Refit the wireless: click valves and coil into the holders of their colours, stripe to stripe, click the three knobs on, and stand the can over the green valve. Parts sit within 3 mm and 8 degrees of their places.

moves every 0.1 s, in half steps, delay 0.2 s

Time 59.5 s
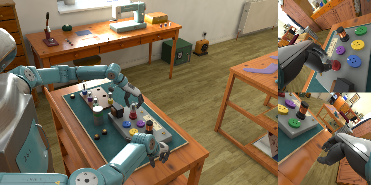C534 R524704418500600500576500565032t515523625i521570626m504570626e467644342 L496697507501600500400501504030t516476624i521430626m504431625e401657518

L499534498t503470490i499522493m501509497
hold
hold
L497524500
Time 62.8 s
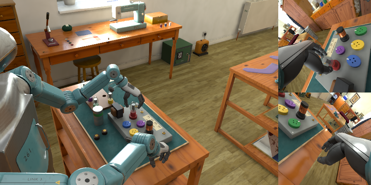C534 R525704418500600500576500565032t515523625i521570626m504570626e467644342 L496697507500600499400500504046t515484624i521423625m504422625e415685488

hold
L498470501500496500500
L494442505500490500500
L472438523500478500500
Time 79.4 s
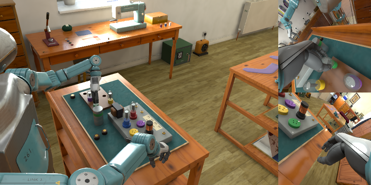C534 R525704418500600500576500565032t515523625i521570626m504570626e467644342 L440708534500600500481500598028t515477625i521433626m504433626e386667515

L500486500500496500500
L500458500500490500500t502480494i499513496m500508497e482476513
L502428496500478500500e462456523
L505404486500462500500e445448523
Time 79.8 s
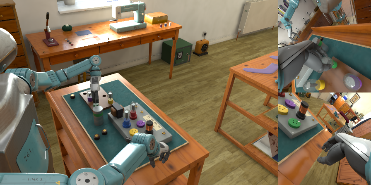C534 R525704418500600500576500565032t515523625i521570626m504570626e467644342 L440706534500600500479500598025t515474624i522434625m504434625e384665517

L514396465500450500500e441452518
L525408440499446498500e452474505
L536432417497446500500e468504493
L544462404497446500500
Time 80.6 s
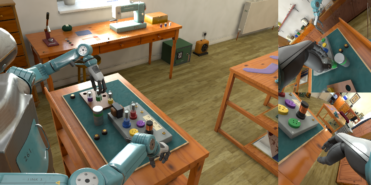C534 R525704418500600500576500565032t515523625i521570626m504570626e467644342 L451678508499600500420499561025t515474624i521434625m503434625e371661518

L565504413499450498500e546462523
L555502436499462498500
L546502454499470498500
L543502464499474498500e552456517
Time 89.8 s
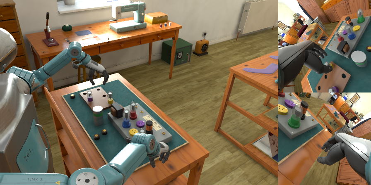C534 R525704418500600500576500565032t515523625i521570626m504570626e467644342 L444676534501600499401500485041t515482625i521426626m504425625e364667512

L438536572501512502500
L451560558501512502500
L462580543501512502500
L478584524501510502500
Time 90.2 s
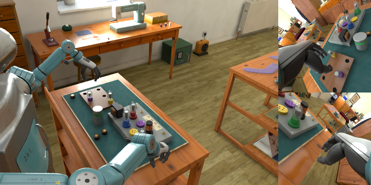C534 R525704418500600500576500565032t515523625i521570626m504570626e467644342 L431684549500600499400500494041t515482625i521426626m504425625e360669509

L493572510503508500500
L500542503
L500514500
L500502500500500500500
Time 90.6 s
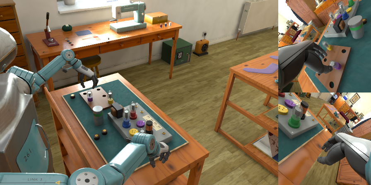C534 R525704418500600500576500565032t515523625i521570626m504570626e467644342 L428698552500600500400500500041t515482625i521426626m504425625e359673506

hold
hold
L502512499i501499500
L500526497
L500536497
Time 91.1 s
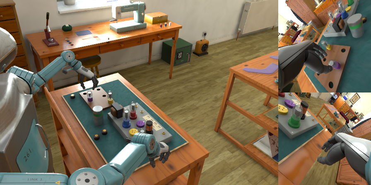C534 R525704418500600500576500565032t515523625i521570626m504570626e467644342 L428699552500600500400500500041t515482625i521426626m504425625e359673506

L500538500
L500532500
L500522500
L500510500
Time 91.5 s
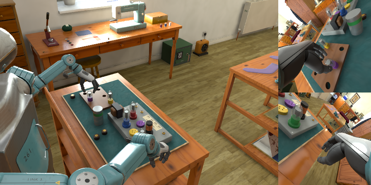C534 R525704418500600500576500565032t515523625i521570626m504570626e467644342 L428707552500600500400500500042t515482625i521425626m504425625e359676503

L500504500
hold
hold
Lt500497500i500503500m500502500
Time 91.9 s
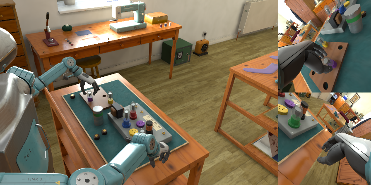C534 R525704418500600500576500565032t515523625i521570626m504570626e467644342 L428709552500600500400500500042t515482625i521425626m504425625e359676503

Lt500491500i500509500m500508500
Lt500488500i500513500m500511500
Lt500488500i500512500m500512500
Lt500501500i500501500m500501500
Lt501492498i499505498m500500499
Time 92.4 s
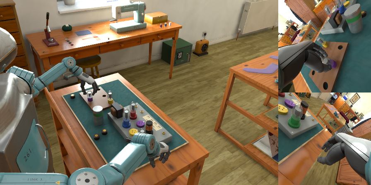C534 R525704418500600500576500565032t515523625i521570626m504570626e467644342 L428709552500600500400500500027t515475625i522433626m504432625e359676503

Lt502484495i499509497m500502498
Lt502478493i499513496m501505498
L502494499t502480494i499513496m501506498
L505466496500498500500t502480494i499515495m501508498
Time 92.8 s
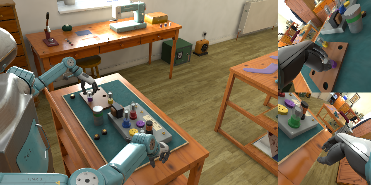C534 R525704418500600500576500565032t515523625i521570626m504570626e467644342 L428709552500600500400500500026t515474624i521434626m504432625e359676503

L511438492500494500500
L534428475500490500500
L559434455500486500500
L577444442500484500500
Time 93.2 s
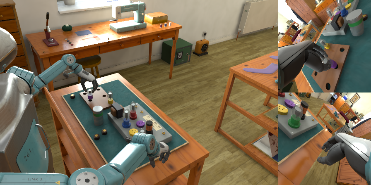C534 R525704418500600500576500565032t515523625i521570626m504570626e467644342 L430700551500600500400500497025t515473624i521434626m504433625e360674505

L581454439500482500500
L585462436500482500500
L584466435499484498500
L584466435499484498500
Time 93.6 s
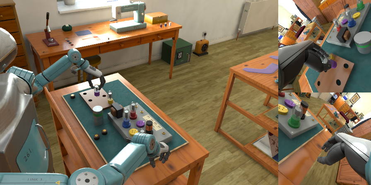C534 R525704418500600500576500565032t515523625i521570626m504570626e467644342 L446688538499600501401500485025t515473624i521434626m504433625e367672509

L586466435499484498500
L586466435499484498500
L585466433497482500500
L582468436497484500500
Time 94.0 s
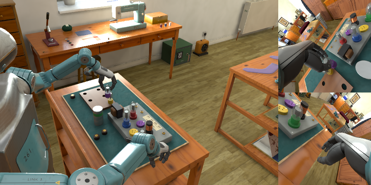C534 R525704418500600500576500565032t515523625i521570626m504570626e467644342 L465681524500600501404500473025t515473624i521434626m504433625e380665516

L578468441499484498500
L579468443499484498500
L583468437499484498500
L587476432499484498500
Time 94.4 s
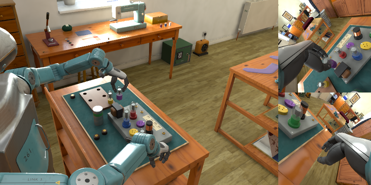C534 R525704418500600500576500565032t515523625i521570626m504570626e467644342 L482674510499600500408499461025t515473624i521434626m504433625e399657519

L588488431499484498500
L577522439502484499500
L562558453502484499500
L536580471499486498500
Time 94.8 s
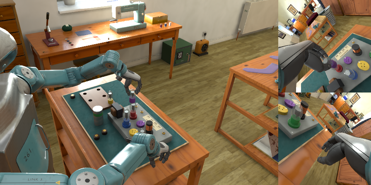C534 R525704418500600500576500565032t515523625i521570626m504570626e467644342 L500671496499600499413499450025t515473624i521434626m504433625e422660507

L515580489499490498500
L502554499502494499500
L500522500
hold
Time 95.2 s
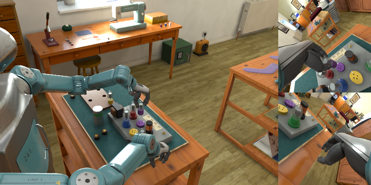C534 R525704418500600500576500565032t515523625i521570626m504570626e467644342 L507686491499600500418499442025t515473624i521434626m504433625e424666502

hold
L500514500
L500530500
L502538499
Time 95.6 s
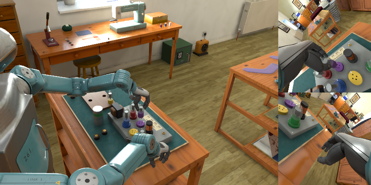C534 R525704418500600500576500565032t515523625i521570626m504570626e467644342 L507688491500600500419500442025t515473624i521434626m504433625e423667502

L502536499
L500530500
L498520501
L500512500
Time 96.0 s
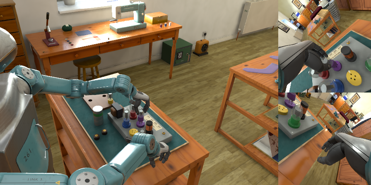C534 R525704418500600500576500565032t515523625i521570626m504570626e467644342 L507696491500600500419500442025t515473624i521434626m504433625e421670501

L500504500
hold
hold
L500508500t504472491i499519494m500510496
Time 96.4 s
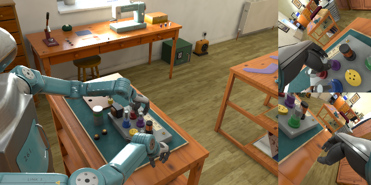C534 R525704418500600500576500565032t515523625i521570626m504570626e467644342 L507698491500600500419500442025t515473624i521434626m504433625e421670501

L500518500t504471489i499520493m500511495
L500522500t504470489
L498522501
L498528501
L498534501
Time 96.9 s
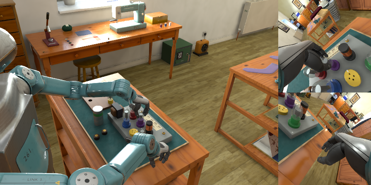C534 R524704418500600500576500565032t515523625i521570626m504570626e467644342 L507699491501600500419501442024t515473624i522435625m504433625e420671501

Lt503470489i498520493m500509497
L498532501
hold
hold
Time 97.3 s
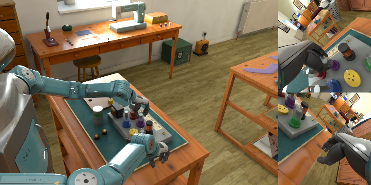C534 R524704418500600500576500565032t515523625i521570626m504570626e467644342 L507700490502600500419502442024t514474624i520435625m503434624e420671500

L497522502
L497512502
L498502504
L497494502
L497494502
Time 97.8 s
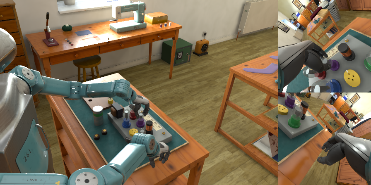C534 R525704418500600500576500565032t515523625i521570626m504570626e467644342 L507699490500600500418500442024t514474624i520435625m503433624e420671500

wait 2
L500498503t501484496i500511497m501505499
L500500503t500501500i500501500m500501500
Li500499500m500499500
Lt500501500i499498500m500498500
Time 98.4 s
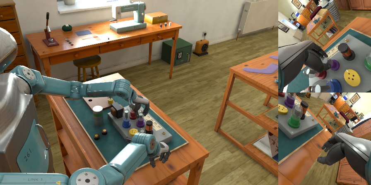C534 R525704418500600500576500565032t515523625i521570626m504570626e467644342 L507699490500600500418500442025t515474624i521434626m503433625e420671500

Lt500501500i499498500m500498500
L498500501t500502500i500497500m500497500
Lt500507500i500493500m500494500
Lt500506500m500496500
Lt500503500i501496500m501497500
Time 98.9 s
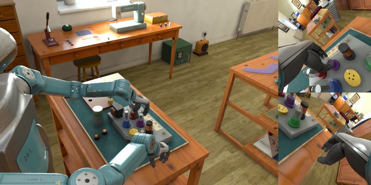C534 R525704418500600500576500565032t515523625i521570626m504570626e467644342 L507699491500600500419500442031t515477625i520430626m503430625e420671501

L500496500
L500472500500504500500
L496446505500512500500
L475438530498530501500
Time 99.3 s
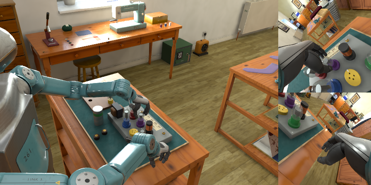C534 R525704418500600500576500565032t515523625i521570626m504570626e467644342 L507698491500600500418500442040t515481625i521425626m504426625e421670501

L451448558498548501500
L433468578500556500500
L427486587500556500500
L426496588498556501500
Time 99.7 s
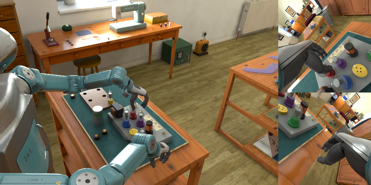C534 R525704418500600500576500565032t515523625i521570626m504570626e467644342 L500687499500600500406500465040t515481625i521425626m504426625e409662513

L426500588498556501500
L427500587500556500500
L427500587500556500500
L427504587498556501500
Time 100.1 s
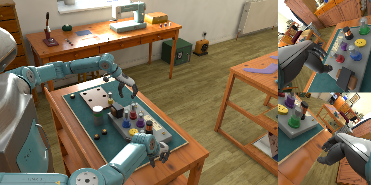C534 R525704418500600500576500565032t515523625i521570626m504570626e467644342 L484686518499600500400499506040t515481625i521425626m504426625e388648524

L427508587498558501500
L428516584500558500500
L432526576500556500500
L452544552500546503500
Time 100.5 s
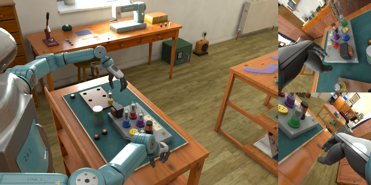C534 R525704418500600500576500565032t515523625i521570626m504570626e467644342 L469687538500600500411500546040t515481625i521425626m504426625e385646524

L473552527500534503500
L490538507501518502500
L497514500501506502500
hold
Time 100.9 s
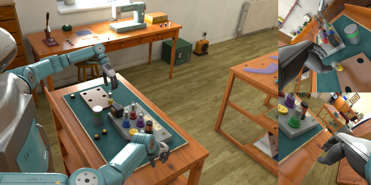C534 R525704418500600500576500565032t515523625i521570626m504570626e467644342 L460695548501600499429501570040t515481625i521425626m504426625e391648523

hold
hold
hold
L500516497t500503500i500497500m500496500
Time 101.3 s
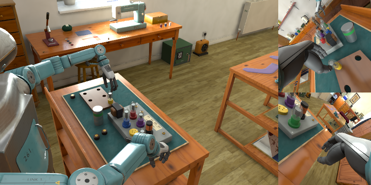C534 R524704418500600500576500565032t515523625i521570626m504570626e467644342 L460696548500600500430500571040t515481625i521425626m504426625e391648523

L500530497
L502542499m500497500
L502544499
L502536499
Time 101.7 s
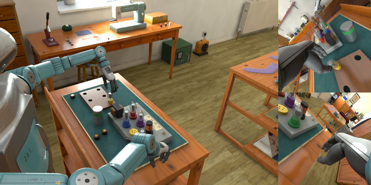C534 R525704418500600500576500565032t515523625i521570626m504570626e467644342 L460700548500600500430500571045t515483625i521423626m504422625e392651522

L500526500
L500512500
hold
L500500500
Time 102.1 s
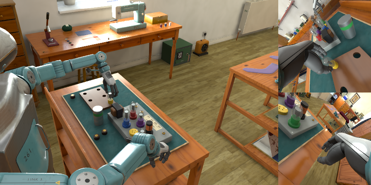C534 R525704418500600500576500565032t515523625i521570626m504570626e467644342 L460707547500600500430500571046t515484625i521423626m504422625e393654521

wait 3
Lt500493500i500507500m500506500
Lt500488500i500513500m500511500
Lt500487500i500514500m500512500
Lt500490500i500508499m500511500
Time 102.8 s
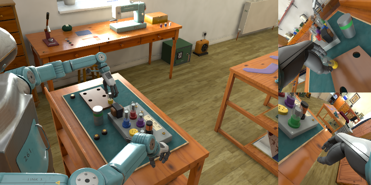C534 R525704418500600500576500565032t515523625i521570626m504570626e467644342 L460707547500600500430500571040t515481625i521426626m504425625e393654521

Lt501499499m500500499
Lt501490498i499507498m500501499
Lt502482495i499512497m500503498
Lt502477493i499514496m500505498
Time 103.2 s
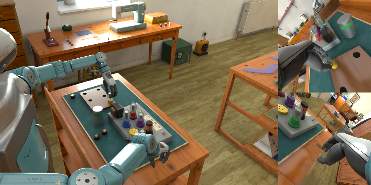C534 R525704418500600500576500565032t515523625i521570626m504570626e467644342 L460707547500600500430500571029t515477625i522433626m504432626e393654521

L500484500500502500500m500506498
L500454500500504500500i499516495m500507498
L504426495500508500500
L508410484500514500500
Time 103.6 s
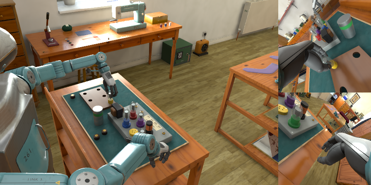C534 R525704418500600500576500565032t515523625i521570626m504570626e467644342 L460705547500600500430500572027t515475624i521433626m504432625e393652522

L515408467500518500500
L525416450500518500500
L535432435498518501500
L539448425498518501500
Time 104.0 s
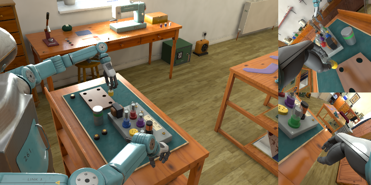C534 R525704418500600500576500565032t515523625i521570626m504570626e467644342 L463686542500600500438500579027t514475624i521433626m504432625e394646524

L543462417500520500500
L546472410499520498500
L548476409499518498500
L547478412498518501500
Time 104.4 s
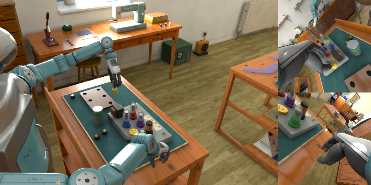C534 R525704418500600500576500565032t515523625i521570626m504570626e467644342 L471675526500600501450499587027t514475624i521433626m504432625e402648522

L547476412498518501500
L546476410499518498500
L546478410499518498500e554496476
L546480410500518500500e556486475
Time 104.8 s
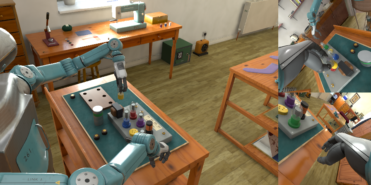C534 R525704418500600500576500565032t515523625i521570626m504570626e467644342 L480671508499600500461499592027t514475624i521433626m504432625e411650518

L547488412500518500500e558492468
L547504412497518500500
L541532421497518500500
L533562439499518498500
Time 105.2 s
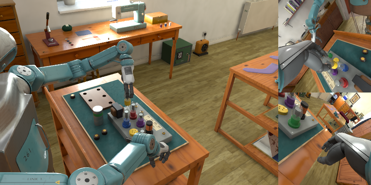C534 R524704418500600500576500565032t515523625i521570626m504570626e467644342 L491667486500600501475499597027t514475624i521433626m504432625e427649509

L520578463500516500500
L507578483500512500500
L502558496499508498500
L500528500
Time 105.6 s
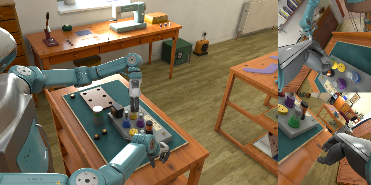C534 R525704418500600500576500565032t515523625i521570626m504570626e467644342 L497680475499600500488500599027t514475624i521433626m504432625e432655503

hold
L500500500502500499500
hold
hold
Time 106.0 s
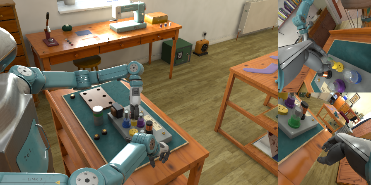C534 R525704418500600500576500565032t515523625i521570626m504570626e467644342 L497686475500600499490501600027t514475624i521433626m504432625e431656502

L499514498500498500500
L496528495500496500500
L498536497
L499538498
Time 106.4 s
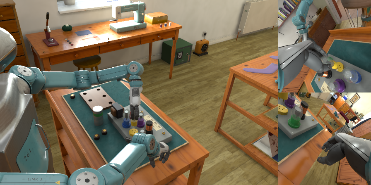C534 R525704418500600500576500565032t515523625i521570626m504570626e467644342 L497688474500600500489500599027t514475624i521433626m504432625e430658502

L499532498
L500522500
L500510500
hold
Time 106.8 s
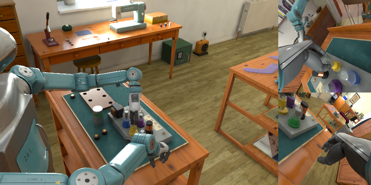C534 R525704418500600500576500565032t515523625i521570626m504570626e467644342 L497695474500600500488500599027t514475624i521433626m504432625e429660502

L500500500
hold
L500502500t502476493i499518494m501508497
L500508500t503470490i499522492m501510496
L500518500
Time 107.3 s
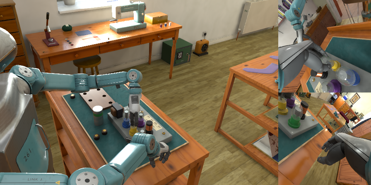C534 R525704418500600500576500565032t515523625i521570626m504570626e467644342 L497696474500600500489500599027t514475624i521433626m504432625e429661502

L500522500t503469489
L500522500
L498528501
L500532500
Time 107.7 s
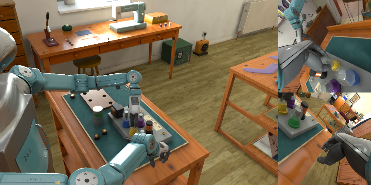C534 R524704418500600500576500565032t515523625i521570626m504570626e467644342 L497698474501600500488500599026t514475624i521434625m504433624e429661501

hold
L498530501501500504500
hold
hold
L497520500
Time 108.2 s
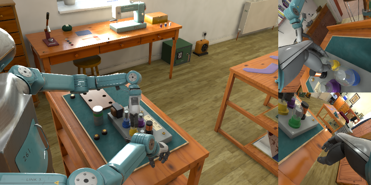C534 R524704418500600500576500565032t515523625i521570626m504570626e467644342 L497698474501600500488500599026t514476624i521435625m504433624e429662501

L498510501
L500502500
L499494498
L499492498
hold
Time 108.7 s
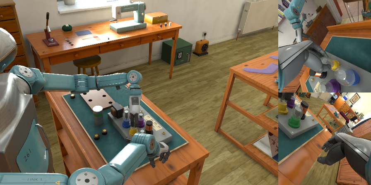C534 R525704418500600500576500565032t515523625i521570626m504570626e467644342 L497698474500600500488500599026t513476624i521435625m504433624e429661501

hold
L499496498t503476493i499516495m500507498
L499500498t501492498i500506498m500502499
Lt500501500i500499500m500499500
Lt500501500i500499500
Lt500501500i500498500m500498500
Lt500501500i500498500m500497500
